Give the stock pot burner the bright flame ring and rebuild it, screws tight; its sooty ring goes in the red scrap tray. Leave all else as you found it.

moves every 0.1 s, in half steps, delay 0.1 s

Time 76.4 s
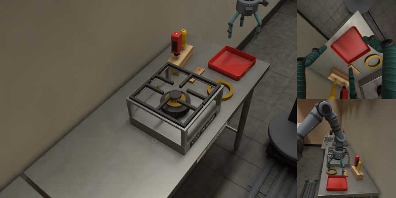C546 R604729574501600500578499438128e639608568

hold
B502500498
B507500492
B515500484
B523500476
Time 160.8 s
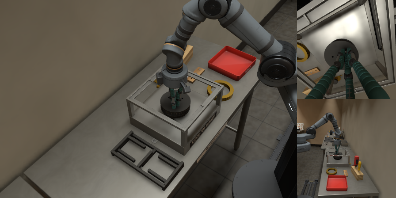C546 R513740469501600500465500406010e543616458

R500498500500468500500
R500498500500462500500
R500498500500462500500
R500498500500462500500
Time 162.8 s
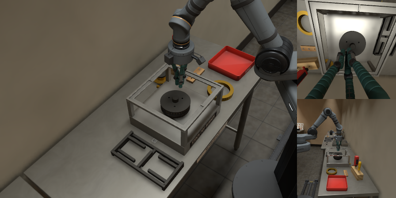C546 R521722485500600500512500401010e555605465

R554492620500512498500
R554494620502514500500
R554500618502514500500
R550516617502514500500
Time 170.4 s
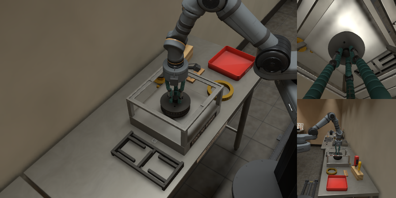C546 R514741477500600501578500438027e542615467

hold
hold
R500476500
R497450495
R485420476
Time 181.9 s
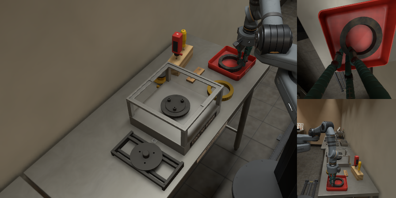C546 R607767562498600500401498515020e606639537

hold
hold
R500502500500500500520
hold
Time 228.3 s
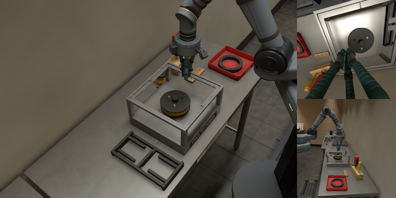C546 R526721488500600501486501401010e561602468

R480578463
R493562487
R500540498
R500520500
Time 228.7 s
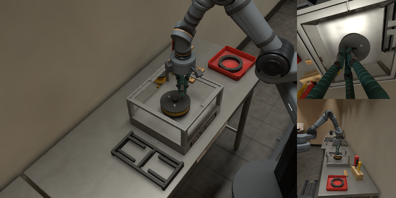C546 R522734480500600500486500401010e550610466

R500510500
R500504502
hold
hold
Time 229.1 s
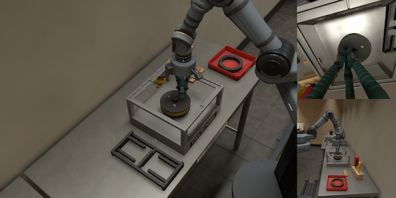C546 R522736480500600500486500401010e549611466

R500500500
hold
hold
R500506498
R502512498
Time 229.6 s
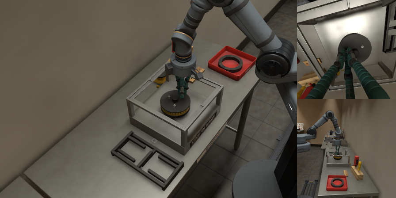C546 R522737480500600500486500401010e549611467

R502514498
R500512500
R500510500
R500510502
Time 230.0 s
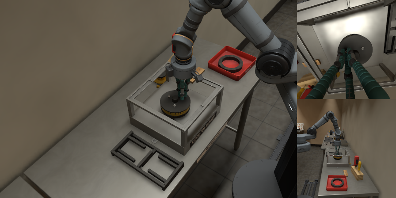C546 R522739480500600500486500401010e547613467

hold
R500504500
hold
hold
R500504500498500500510
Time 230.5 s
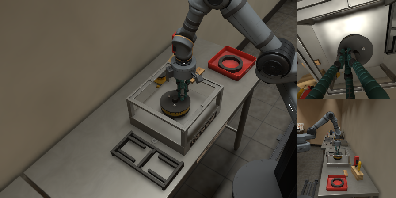C546 R522740480500600500486500401010e547614467

R500504500498500500508
hold
hold
hold
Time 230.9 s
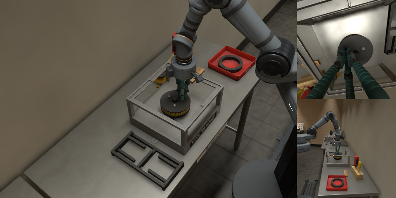C546 R522740480500600500486500401010e547614468

hold
hold
hold
R500486500500500502500
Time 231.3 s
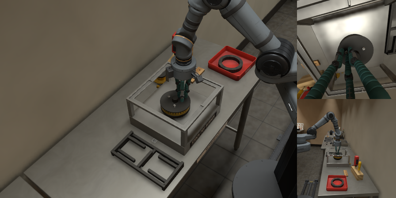C546 R522741480500600499486499401018e546614468

R498462502501504504500
R502438522498514513540
R508422551494530524540e580446515
R513426577491540535540e591454527
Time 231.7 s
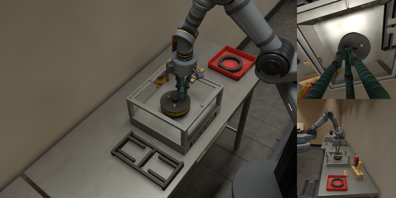C546 R522733481495600500481499402018e552609467

R513444587489544539540e580472533
R512464591492548540540e566490534
R510478594492550542540e558508533
R512484593492550544536
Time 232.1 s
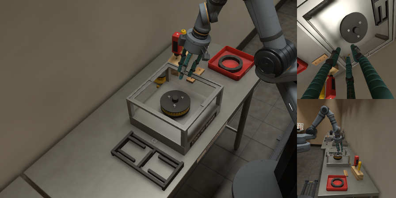C546 R525721499468595499453483413046e569602474

R513484597492552544500
R516484599492552544500
R514484599492552544500
R514484601492552544500
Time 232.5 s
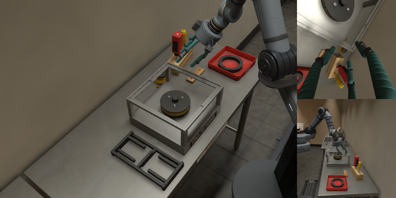C546 R527718519441580511434459437082e580608482

R515484607492552544500
R514488613494550542500
R509496608495540536500
R501504587495530525500
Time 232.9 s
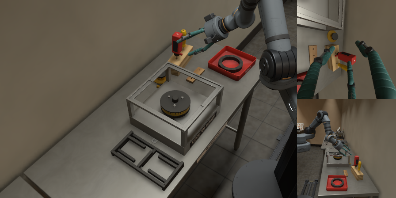C546 R530714542426559533432434467082e588617492

R495510556497518515500
R491510526500508508500
R492508510501504504500
R495504503
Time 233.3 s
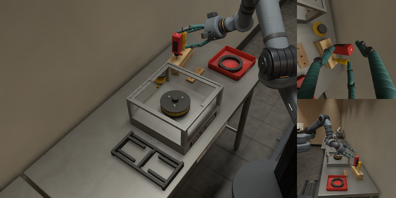C546 R530716555425550543438425478082e588625499

hold
hold
hold
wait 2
R487518509
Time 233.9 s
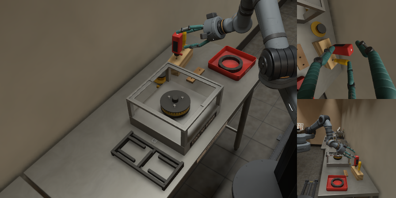C546 R530716556425550543438425478082e588626499

R475534517500502500500
R465546521
R463548522
R467544519
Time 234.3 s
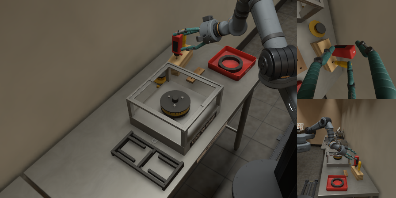C546 R525722559425550544438425479082e584632502

R473538516
R484522509
hold
hold
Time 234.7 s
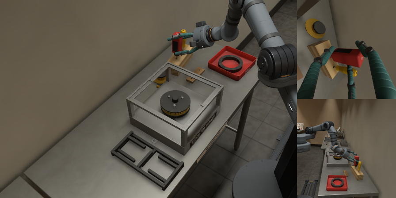C546 R519730562425550544438425479082e580640506

R502500498500500500460
R500500500498500500460
R500500500498500500460
R500500500500500500461
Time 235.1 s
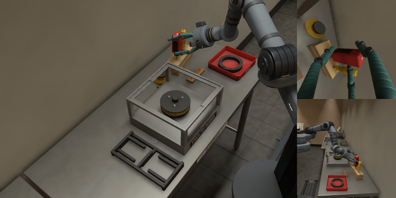C546 R519730562425550544438425479078e580639506

hold
hold
hold
hold
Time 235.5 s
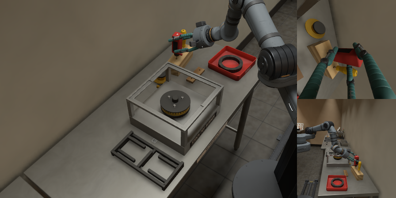C546 R519730562425550544438425479060e580639506

hold
hold
R500476500
R500448500
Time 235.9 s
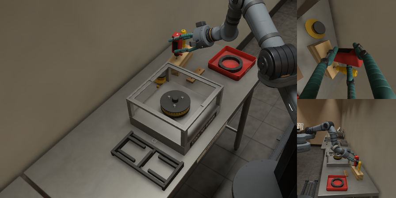C546 R519730562425550544438425479060e580639506

R500422502
R502408500
R501398494
R498392482500494500500
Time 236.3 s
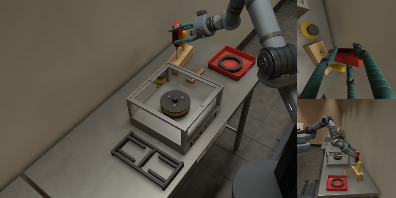C546 R520713562426550544437425480060e581627501

R498394451500482500500
R502402420502470502500
R503422391502460502500
R504442375500454502500
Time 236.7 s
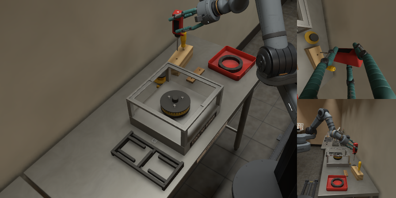C546 R520692550420550533441425470060e585611490

R502458367498448502500
R504466365498446500500
R505468362500446500500
R505470360500446500500
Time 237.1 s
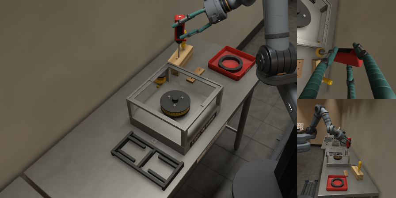C546 R521683522414551502455425451060e589603481

R504474358498450502500
R505484362498456502500
R505510373498468500500
R504536387498478500500
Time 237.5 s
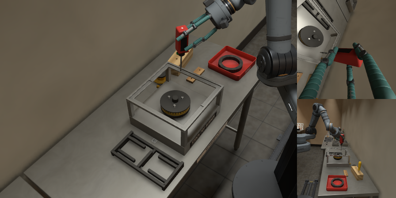C546 R522679493417550474474425439060e589599473

R503562422
R502576457
R501562484
R503538495
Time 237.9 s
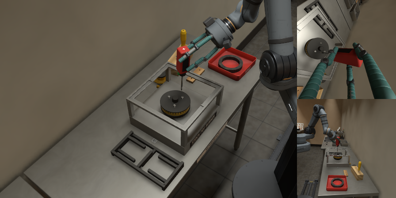C546 R522692478419549468478424438060e588602474

R504518499
R502508500
hold
hold
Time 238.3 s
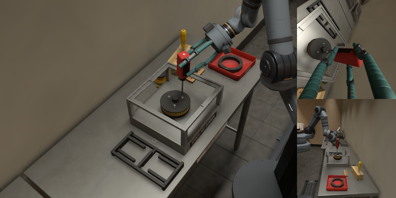C546 R522696478419550468478425438060e587605478

hold
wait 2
R502504500
R502510498
R502514498
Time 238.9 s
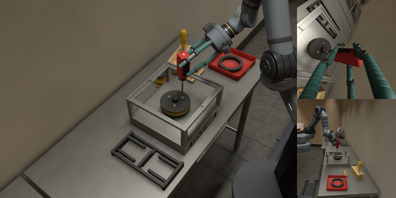C546 R522697478419550468478425438060e587606478

R502514500
R500514500
R500514500
R500510500
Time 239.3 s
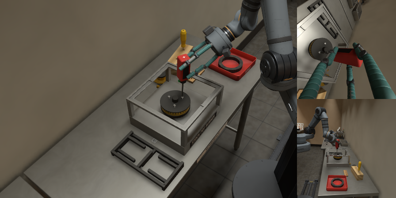C546 R522700478419550468478424438060e586608480

R500508500
hold
hold
hold
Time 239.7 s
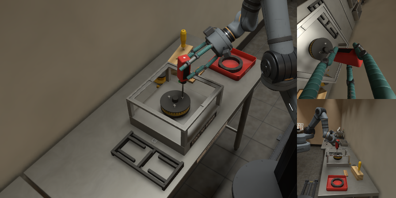C546 R523700478419549468478424438060e586608481

hold
R498512500
R498514500
R498516498502498500500
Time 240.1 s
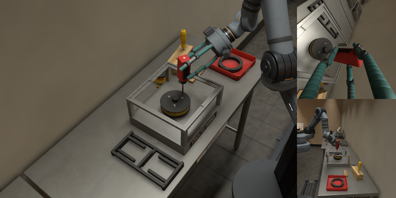C546 R523700478419549468478424439060e586609481

hold
R496516499
hold
hold
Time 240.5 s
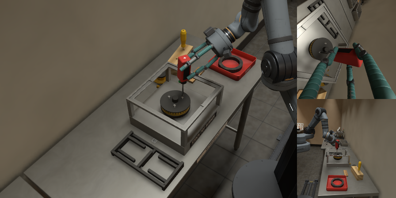C546 R523701478419549468479424438060e586609482

R496516501
hold
R496516499
R496516499
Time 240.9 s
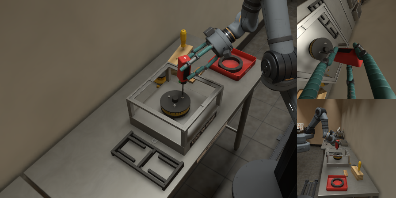C546 R523701478419549468479424438060e586609482

R496516499
hold
R496516499
hold
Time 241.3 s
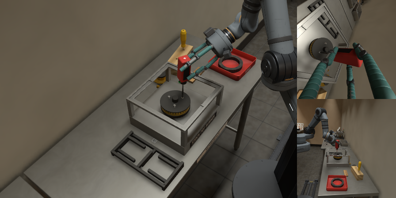C546 R523701478419549468479424438060e586610482

R496516499
hold
R496516499
hold
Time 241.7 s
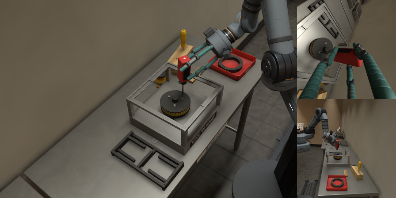C546 R523701478419549468479424438060e586610482

R496516499
hold
R495516503
hold
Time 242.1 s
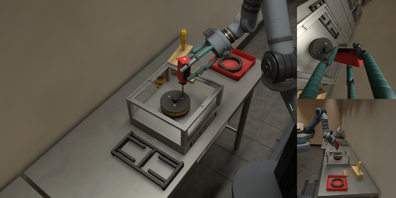C546 R523702477419549467480425437060e586610483

hold
hold
hold
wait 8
R494510501502498498500
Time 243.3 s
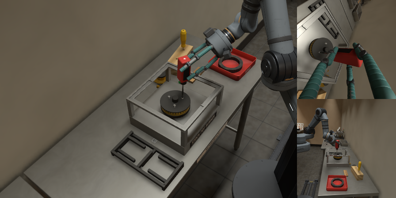C546 R523702478419548467480424438060e586610483

R494504501501492496500
R494496501
R498486498
R498472490
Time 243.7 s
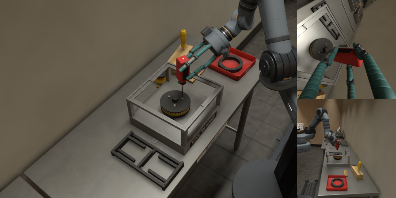C546 R522701478421550464480425437060e585609483

R496464480500502502500
R487472464500504502500
R476484452500504500500e497486442
R466492452500504500500e492496440
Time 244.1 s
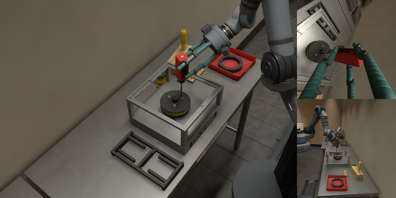C546 R520695472420550466479425437060e586605475

R460494463502506500500
R469502480
R482508493
R494508501
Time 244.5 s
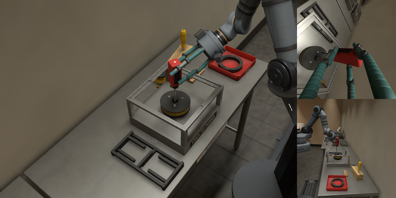C546 R513695465420551469477426437060e583604465

R500506500
hold
hold
hold
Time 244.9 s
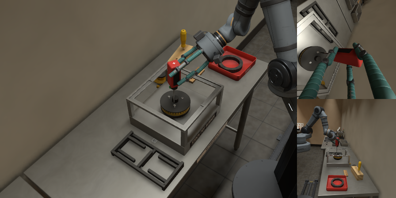C546 R512697465420551469477426437060e582605466

hold
hold
R502504500
R504510501
R502514502
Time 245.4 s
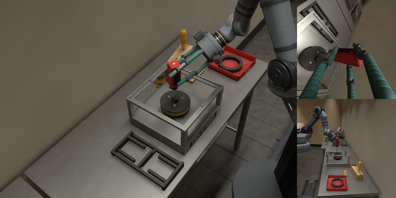C546 R513697465420551469477426437060e582605466

R502514500
R502514500
R502514500
R500510500
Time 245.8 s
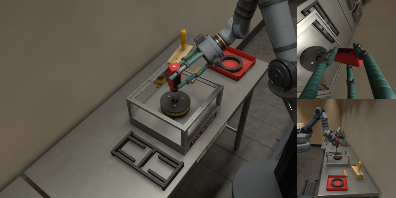C546 R513700466420551469477426437060e581607468

hold
R498510500500500498500
hold
hold
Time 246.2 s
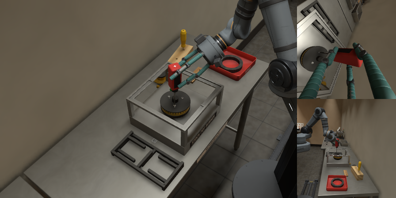C546 R513700466419550469477425437060e581608469

R498508498
hold
R498510498
R500512500
